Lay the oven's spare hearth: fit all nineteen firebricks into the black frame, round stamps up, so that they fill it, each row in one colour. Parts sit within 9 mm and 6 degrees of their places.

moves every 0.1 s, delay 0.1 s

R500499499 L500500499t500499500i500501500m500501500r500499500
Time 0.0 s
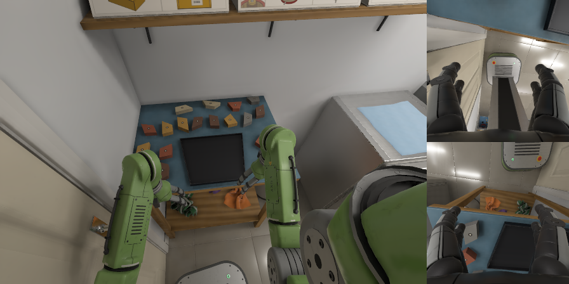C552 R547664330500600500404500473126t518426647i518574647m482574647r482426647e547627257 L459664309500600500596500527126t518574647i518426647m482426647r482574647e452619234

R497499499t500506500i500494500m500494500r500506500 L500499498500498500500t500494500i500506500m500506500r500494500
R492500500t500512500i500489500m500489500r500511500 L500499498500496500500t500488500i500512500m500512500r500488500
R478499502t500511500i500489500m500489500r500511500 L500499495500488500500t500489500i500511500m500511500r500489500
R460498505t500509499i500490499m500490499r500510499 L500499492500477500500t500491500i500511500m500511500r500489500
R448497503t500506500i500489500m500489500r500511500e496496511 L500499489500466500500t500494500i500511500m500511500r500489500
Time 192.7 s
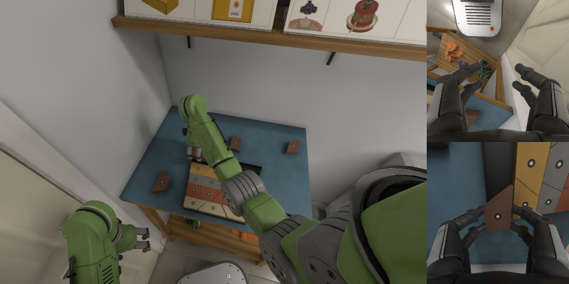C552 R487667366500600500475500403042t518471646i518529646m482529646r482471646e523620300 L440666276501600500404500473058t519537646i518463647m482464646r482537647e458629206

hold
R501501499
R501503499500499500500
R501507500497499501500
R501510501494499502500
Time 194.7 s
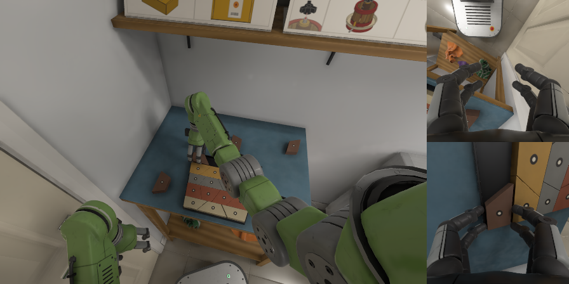C552 R486674366495597478477477405050t518467646i518533646m482533647r482469646e522615310 L440666276501600500404500473058t519537646i518463647m482464646r482537647e458629206

Rr500492501
Rr500497500
Rr500500499
Rr500501500
Rr500501500
R501499499
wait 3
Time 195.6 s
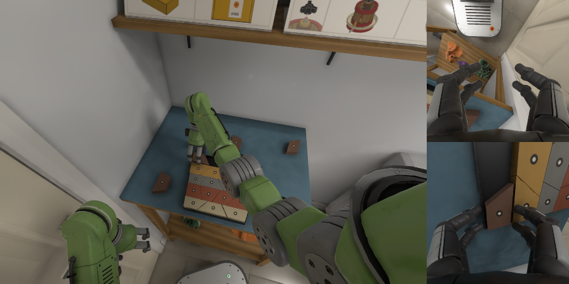C552 R486674366495597478477477405055t518464646i518535646m482535647r482464647e522615310 L440666276501600500404500473058t519537646i518463647m482464646r482537647e458629206

R501494499
R501489499502500500500t500499500i500501500m500501500r500499500
R501482499507500499500
R502478499511502497500
R507482501513508496500i500501500m500501500
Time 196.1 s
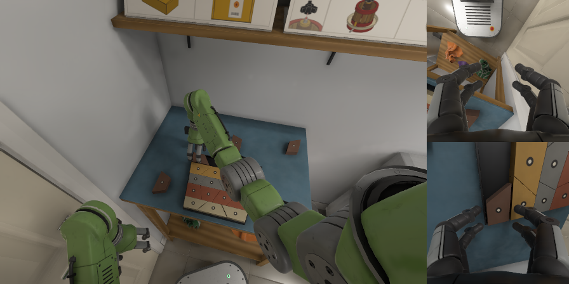C552 R487668366496599485476484404056t519464646i518536646m482536646r482463647e522615307 L440666276501600500404500473058t519537646i518463647m482464646r482537647e458629206

R515491504513515496500
R527496510508527497500
R537497517503538498500
R544498521500545499500
R547499522500548500500
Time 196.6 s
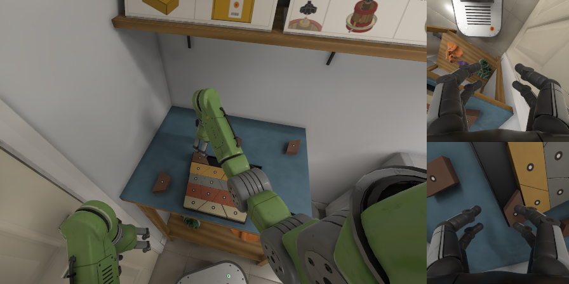C552 R500664373500600500434500425057t519463646i518537646m482537646r482463647e527620302 L440666276501600500404501473058t519537646i518463647m482464646r482537647e458629206

R548499522500549500500
R547500520500548500500
R544501519500545499500
R539502517500540499500
R528502512500530500500
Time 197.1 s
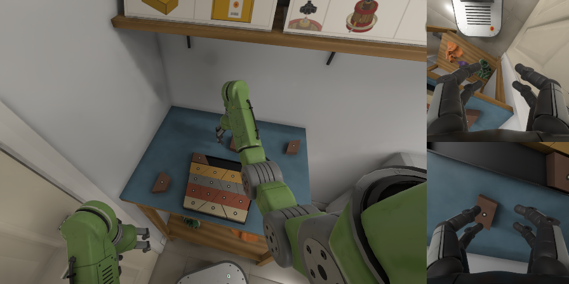C552 R524665384500600500400500502057t518463646i518537646m482537646r482463647e536621309 L440665276500600500404500473058t519537646i518463647m482464646r482537647e457629206

R517501507501519500500
R508500503501509499500
hold
hold
hold
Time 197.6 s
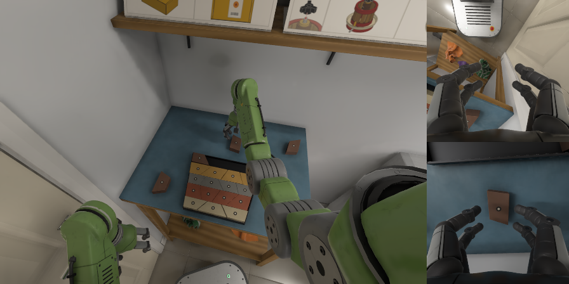C552 R531666387500600500404500527057t518463646i518537646m482537646r482463647e540620312 L440665276500600500404500473058t519537646i518463647m482464646r482537647e457629206

hold
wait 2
R499503498
R499509497500500501500
R499518498
R500525498t500502500i500497500m500497500r500503500
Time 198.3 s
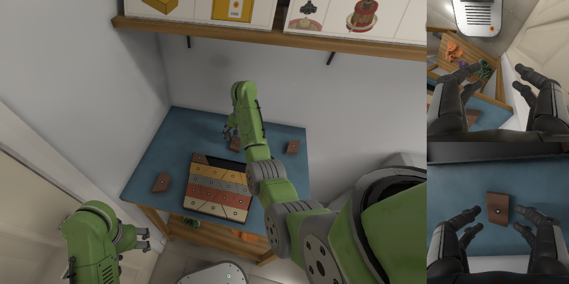C552 R530668387500600500404500527057t518463646i518537646m482537646r482463647e540621312 L440665276500600500404500473058t519537646i518463647m482464646r482537647e457629206

R500521498500499500500t500508500i500492500m500492500r500508500
R500513499t500502500i500496500m500496500r500504500
R500505499t500512498i500483496m500482496r500518496
Rt500503500i500497500m500497500r500504500
Rt500501500i500498500m500498500r500503500
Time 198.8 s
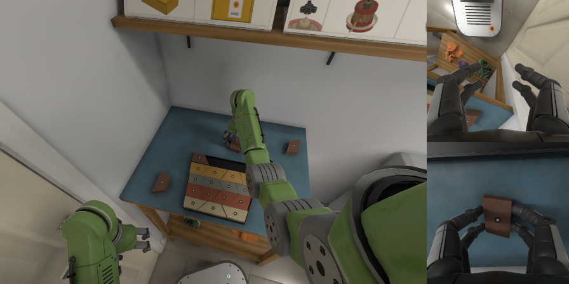C552 R530677386500600500403500526044t518470646i518530646m482529646r482470646e540624310 L440665276500600500404500473058t519537646i518463647m482464646r482537647e457629206

Rt500512497i500482496m500481495r500520495
R500500499t500524492i500466487m500465486r500535486
Rt500529488i500459481m500458480r500542480
Rt500527490i500461483m500460482r500540482
Ri500462484m500462484r500538484
R500498499t500525492i500464485m500463485r500537485
R500495499m500464485
R500489499t500524491r500536485
R500479499t500524492i500465486
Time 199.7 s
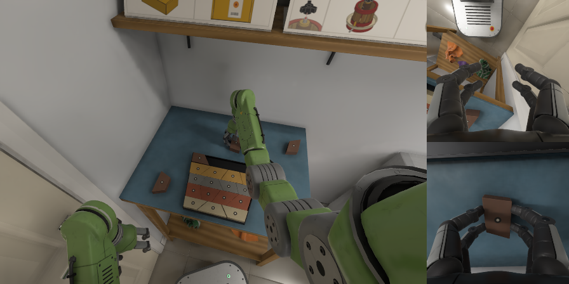C552 R530676386500600500403500526041t519471646i518529646m482529646r482471646e540624310 L440665276500600500404500473058t519537646i518463647m482464646r482537647e457629206

R500472499t500523492m500465486r500535486
R501475497500498500500
R502483494500494500500
R505491487500484500500
R507495479500472500500
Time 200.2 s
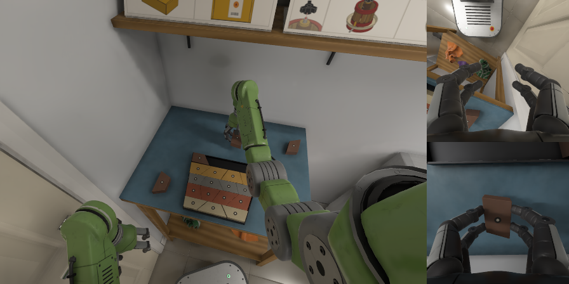C552 R531665385500600500402499519042t519471646i518529646m482529646r482471646e540622309 L440665276500600500404500473058t519537646i518463647m482464646r482537647e457629206

R511497470500462500500
R513497464499455499500
R513498462499452499500i500466486m500466486
R513500462499451500500
R514502463499451500500
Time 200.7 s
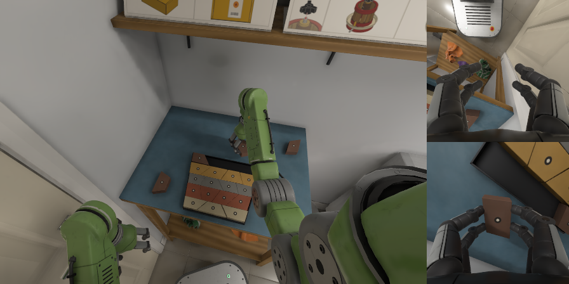C552 R536664370500600500411500454042t519471646i518529646m482529646r482471646e543624296 L440665276500600500404500473058t519537646i518463647m482464646r482537647e457629206

R513503465499453499500
R511504470499461499500
R508503477499470500500
R504501486500482500500
R502500493500492500500
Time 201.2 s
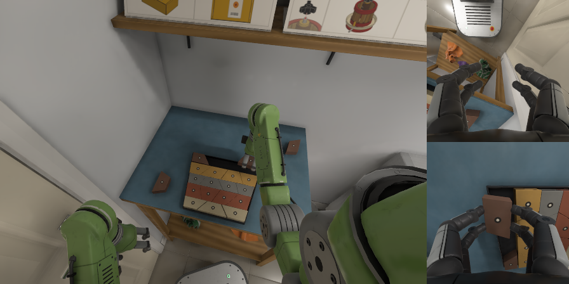C552 R542666354500600500468500405042t519471646i518529646m482529646r482471646e546625280 L440666276500600500404500473058t519537646i518463647m482464646r482537647e457629206

hold
hold
hold
R500499499
hold
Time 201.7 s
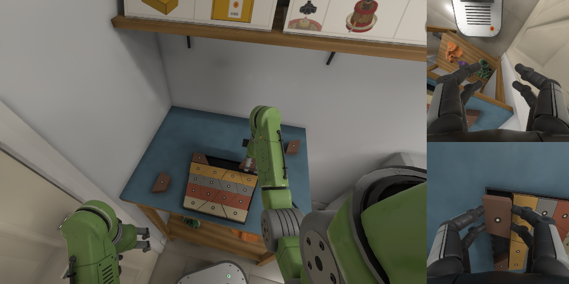C552 R543666352500600500475500403042t519471646i518529646m482529646r482471646e546624278 L440666276500600500404500473058t519537646i518463647m482464646r482537647e457629206

R500501499
R500503499499500500500
R500507500497500501500
R501511501494500501500
R501508503490500502500
R501503504487500503500
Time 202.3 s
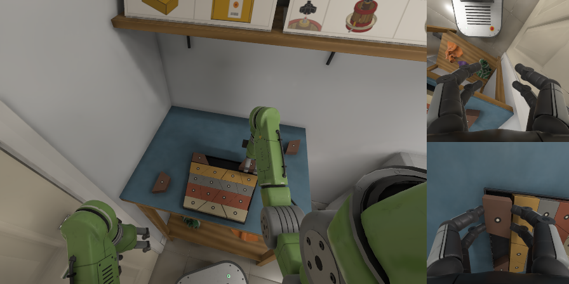C552 R543670353499600495475495403042t519471646i518529646m482529646r482471646e546625281 L440665276500600500404500473058t519537646i518463647m482464646r482537647e457629206

R501500502489500503500
R500499499492500502500
R499500497
R500502496
R500505496
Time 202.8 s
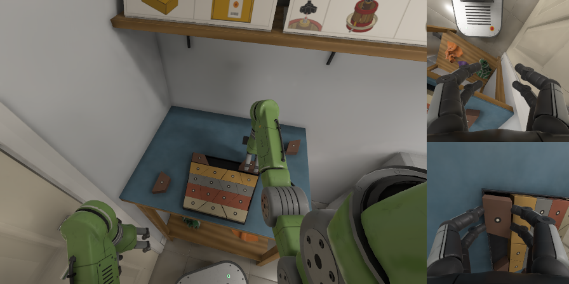C552 R543671353495597478475477406042t519471646i518529646m482529646r482471646e546618290 L440665276500600500404500473058t519537646i518463647m482464646r482537647e457629206

R500507497t500518495i500474491m500473491r500527491
R501505498t500506499i500491498m500490498r500510498
R501502498t500499500i500501500m500501500r500499500
Rt500499500i500501500m500501500
Rt500498500i500501500m500501500r500498500
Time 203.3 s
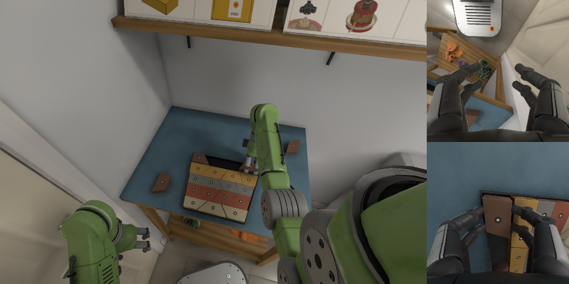C552 R543674352495597478475478406044t518470646i518530646m482530646r482471646e547620289 L440666276500600500404500473058t519537646i518463647m482464646r482537647e457629206

R501501499t500498500i500501500m500501500r500497501
Rt500496500i500503500m500503500r500495501
Rt500497500i500503500m500504500r500494501
Rr500493501
Ri500501500m500501500r500492501
